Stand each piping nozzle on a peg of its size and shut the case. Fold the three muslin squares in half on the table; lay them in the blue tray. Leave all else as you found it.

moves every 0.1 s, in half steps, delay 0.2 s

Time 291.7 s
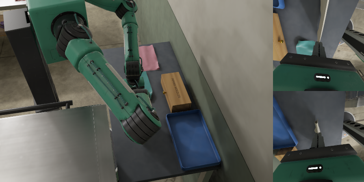C548 R503779446500600500402500482002e499668373 L494779491500600500402500482002e481699582

hold
hold
hold
hold
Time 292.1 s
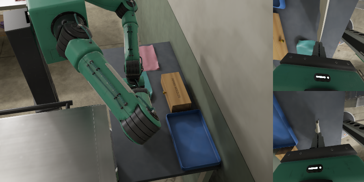C548 R503779446500600500402500482002e499668373 L494779491500600500402500482002e482698582

R496504501 L496504501
R499508503 L499508503
R503516503 L503514501
R506520504 L507518502
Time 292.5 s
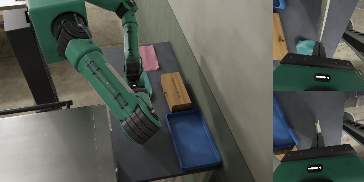C548 R504779446500600500402500482002e500668374 L494779491500600500402500482002e481699581

R513524506 L513524502
R519526507 L518526505
R523528507 L525528507
R525530507 L528528508
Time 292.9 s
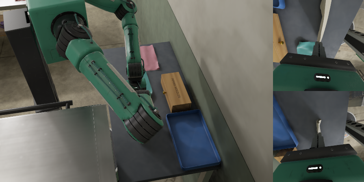C548 R508785448500600500402500483002e502671376 L498785492500600501402500482002e481701580

R528530508 L528530508
R528530508 L528530508
R527530506e523510524 L530528507
R527530506e523510526 L530528507
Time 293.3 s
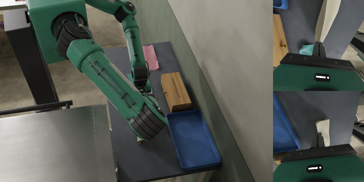C548 R514791449500600499402500483002e506674381 L505791493499600500402500482002e480703578

R528528508 L528528508
R528528508 L528528508
R527530506 L530528507
R527530506 L530528507
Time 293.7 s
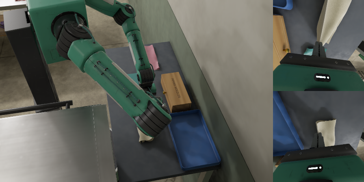C548 R521798450500600499402500482002e510677386 L512798494499600500402499482002e479705575

R525528507 L527528506e499506456
R525526507 L525526507e498506454
R521522506 L523520507501500497500
R518518505 L519516507
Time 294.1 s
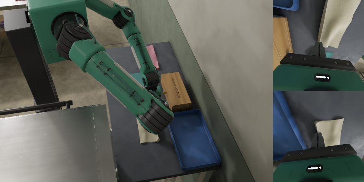C548 R528804451500600500402500482002e513681390 L519804495499600500402499482002e478706570

R514514506 L515512508
R512508505 L513508506
R507504502 L508504504
R503504501 L503502503
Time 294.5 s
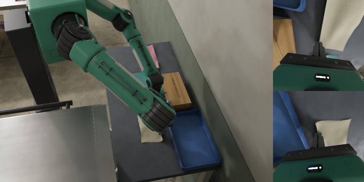C548 R532808452500600500402500483002e514682393 L523807496500600501402500482002e477707567

hold
R496500501
hold
hold
R496500501500500500518 L496498501500500500518
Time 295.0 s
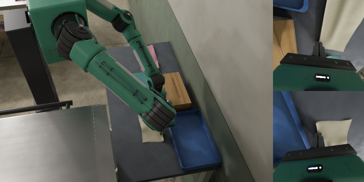C548 R533808452500600500402500483002e514683394 L524808496500600501402500482002e477708566

hold
hold
hold
R494496500499500498506 L494496502500500500506
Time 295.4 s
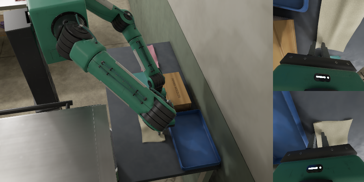C548 R533808452500600500402500483020e514683394 L524808496500600501402500482020e477708566

R492490501 L494490502
R492480501498500501508 L492480502499500498508
R492470501 L492472501
R492464501500500500510e501478491 L492464501500500500510
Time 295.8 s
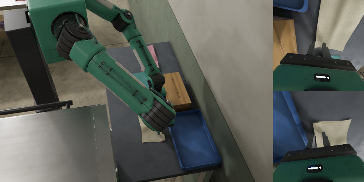C548 R533806452500600499402500483034e514682393 L523806496500600500402500482034e478707568

R494458500e501474489 L492456501
R492460502 L494460500
R494470502 L494470502
R496482501 L494482502
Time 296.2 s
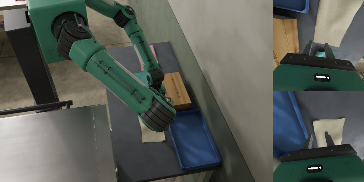C548 R532797452500600499402500483044e513676389 L523797496500600501402500482044e480703572

L496492501
R496498501
hold
hold
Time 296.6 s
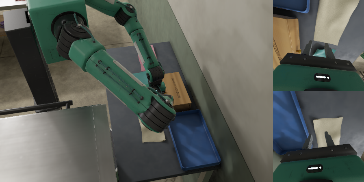C548 R532795452500600499402500483044e513675388 L523795496500600501402500482044e481702573

R494500506 L494498508
R492498515 L493498517
R491498530 L491498530
R488498542500498500500 L488498542
R485496557 L485498557500498500500e500494534
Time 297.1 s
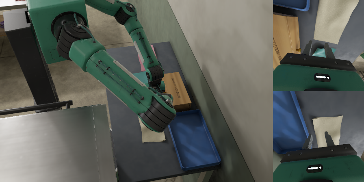C548 R531795456500600499402500482044e514676390 L521795500500600501402500482044e480702577

R482496569500498500500 L480498569e498492545
R480496580 L479496578500498500500e492494555
R478496587500498500500 L477496585e488492561
R476494590 L476496588500498500500e485492564
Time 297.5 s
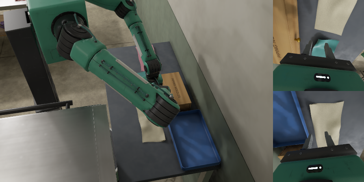C548 R528794472500600500402500481044e519680399 L518794516501600501402501480044e479699591

R478494587500498500500 L476496588e484492560
R478496587 L476496588501498502500e481490559
R478496587500498500500 L476496588e479488557
R478496587500498500500e521518573 L476498588500498500500e475488554
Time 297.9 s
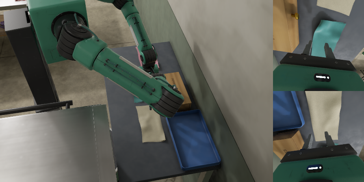C548 R524793491500600499402500480044e524686413 L514793535500600501402500479044e474696608

R478496589500498500500e518516574 L476496588500498500500e473486555
R478494589e513518574 L476496590500498500500e473484553
R478494587500498500500e508518571 L476496590500498500500
R479496586502496499500e506516572 L478496587501498502500
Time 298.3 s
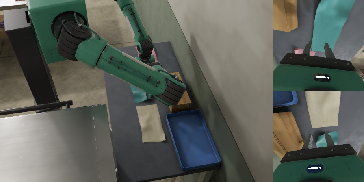C548 R520792508500600499402500478044e528690430 L510792552501600500402501478044e466692624

R481498586 L479498586501498502500
R488498588 L486500588500498500500
R497500589500498500500 L493502588500498500500
R507504588 L503504587500498500500
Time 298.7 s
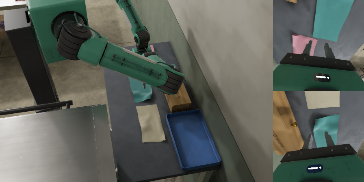C548 R517791527500600500403500476044e529694447 L506792571500600500403500476044e457688637

R517508585 L510506585
R523510579 L517508579e496492508
R527510571 L523510570e504494499
R527510563 L522508562
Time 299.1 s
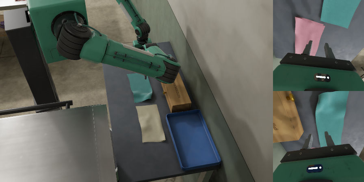C548 R521793546500600499403500476044e527696464 L509793590500600500403500476044e451685644

R523508553 L517508553
R517506541 L512506543
R512504532 L510504532
R507502523 L505504523
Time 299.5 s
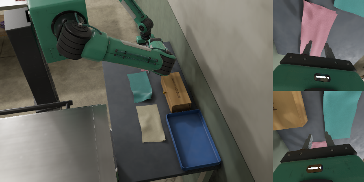C548 R527795558500600499403500476044e523698475 L514795601500600500403500476044e449684645

R504502513 L502502514
R500500506
hold
R498500501 L496502501
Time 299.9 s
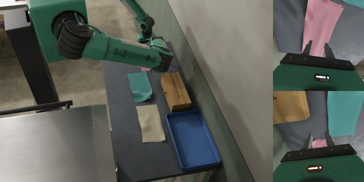C548 R528795561500600500403500476044e522698479 L515795605500600500403500476044e449684645

R498500501
L496500501 B500501500
B503508498
B508522493
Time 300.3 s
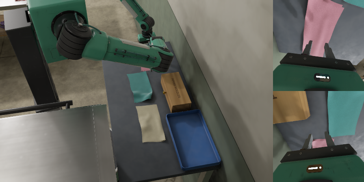C548 R528795561500600500403500476044e522698479 L515795605500600500403500476044e449685645

B513536489
B516546487
B518550486
B518548486
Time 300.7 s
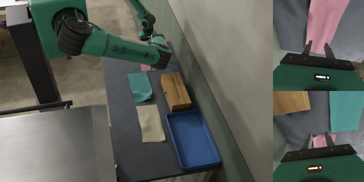C548 R530795572500600500402500478044e521698491 L518795616500600501402500478044e452685659

B515541488
B510529491
B505513496
hold
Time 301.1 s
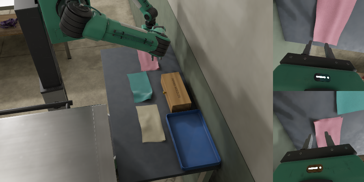C548 R532796588500600499402500482044e520698504 L522796632500600500402500482044e458684676

hold
hold
hold
hold
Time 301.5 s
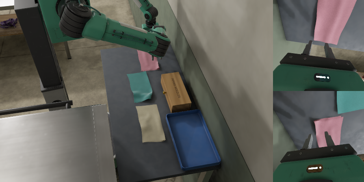C548 R532795586500600500402500482044e521698505 L522795631500600501402500482044e459684676

hold
hold
hold
hold
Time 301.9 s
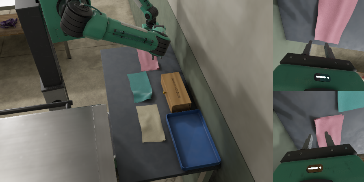C548 R532795588500600500402500482044e521698506 L522796632500600500402500482044e458685676

R498502501 L498504501
R498506501500500500496 L500508500500500500496
R497512499 L502512499
R499518496500500500496 L503518497500500500496
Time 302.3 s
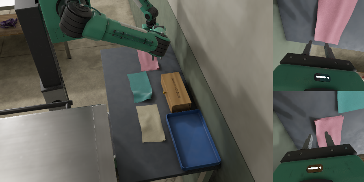C548 R533796587500600500402500482040e520699506 L523797631500600500402500482040e459685676

R500526494 L504524494
R500530494 L506528494
R499530496 L503530497
R496528499 L500530500
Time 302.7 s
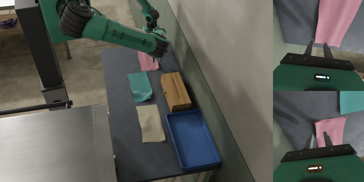C548 R533802586500600500402500482036e518701506 L524802630500600500402500482036e461689672

R496524501 L499524503
R496518501 L496518501
R496512499 L496512501
R497506499 L498506501
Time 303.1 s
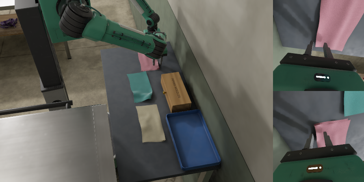C548 R533807586500600500402500482036e516704508 L524807630500600500402500482036e461692670

R498502501 L498502501
R496500501
hold
hold
L496500501
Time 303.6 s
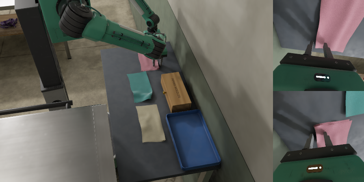C548 R533808586500600500402500482036e516705508 L525808630500600500402500482036e461693669

hold
hold
R497498499
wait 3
R494498502500500500484 L494498500499500498484
R494496500500500500464 L492498501499500498464
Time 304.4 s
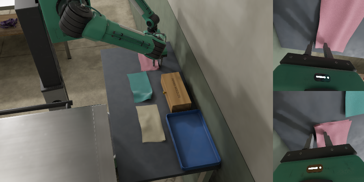C548 R533808586500600500402500482036e516705508 L525808630500600500402500482036e461693669

R494496500 L490498501500500500500
R494498500 L492498501
R496498499
hold
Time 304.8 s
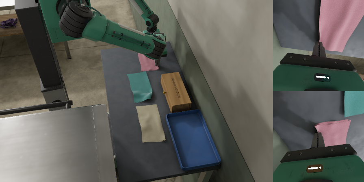C548 R533807586500600500402500482002e516704507 L523808630500600500402500482002e461693670

hold
hold
R494494502 L494494500
R490486501 L491486499
R485476500 L487476498
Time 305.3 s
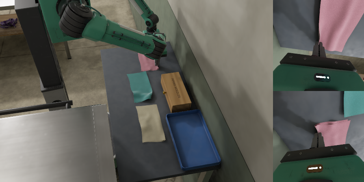C548 R533807586500600500402500482002e516704507 L523807630500600500402500482002e460692670

R482466497 L480466496e508482504
R479452492 L474456490e507476508
R474444483 L473446481e504474511
R470438478 L470440478e500474513
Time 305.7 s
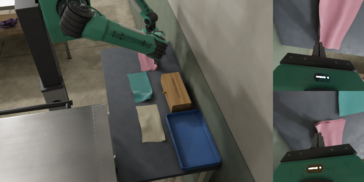C548 R529799584500600500402500482002e520700503 L520799628501600500402501482002e459687675

R467434477 L467434475498500501500e500472513
R467430477 L465434476e503472510
R467432477 L467434475
R470434472 L469436470
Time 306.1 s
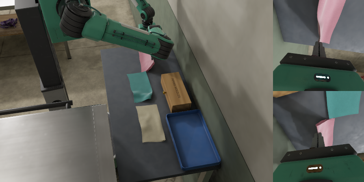C548 R523785579500600500402500482002e525693494 L513785623501600500402501482002e456679680

R476436464 L471440463
R482446451 L480448450498498501500
R489456440500498500500 L486456437
R499470431500496500500 L496470428496496499500e545502464
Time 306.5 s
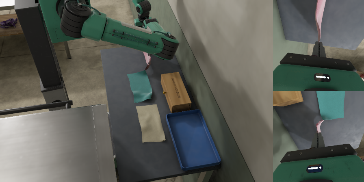C548 R518771570500600500402500482002e529686484 L508772614501600499402501482002e455675682

R508482426498496501500 L501484424494496500500e551508456
R512492425498496501500 L505492423496496499500
R514496426500496500500 L508496422495496497500
R516496426499494498500 L508498422495496497500
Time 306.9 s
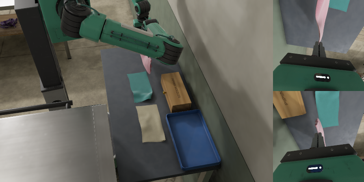C548 R519766554500600500402500479002e530681468 L509767598501600497402500479002e464675676

R515498424497494499500e489474428 L508498422495494497500
R513498424498496501500 L508498422493494498500
R514496426500496500500 L508498422493496498500
R515496424500496500500 L509496424495496497500e544516435
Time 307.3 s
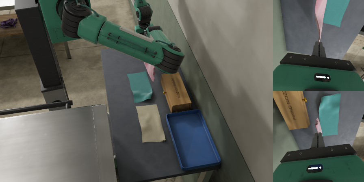C548 R524766537500600500403500475002e527676452 L511766580502600493403500475002e472680666

R515496424498496501500 L509496424495496497500e543514432
R515496424498496501500 L508496422495496497500e539516431
R514498426500494500500 L507498422495496497500e536518430
R513498424 L509498424495496497500
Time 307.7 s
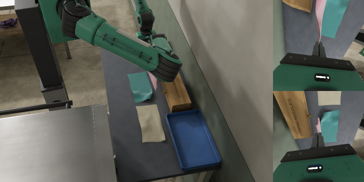C548 R528765520500600500404500472002e522671437 L514765562504599489404500472002e479683654

R515496424497496499500 L508496422495496497500
R515496424497494499500 L508496422495496497500
R516496426 L509496424495494497500
R514496426500496500500e464478453 L508496426495494497500
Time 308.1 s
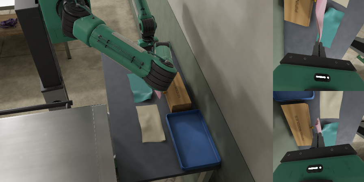C548 R532764503500600500405500468002e514667423 L517765545505599486405501469002e485687640

R513496431500496500500 L506498429495496497500
R511496438498496501500 L507498437495498497500
R509498449498496501500 L506498448496498499500e514506439
R506498460 L504498459496498499500e513502448
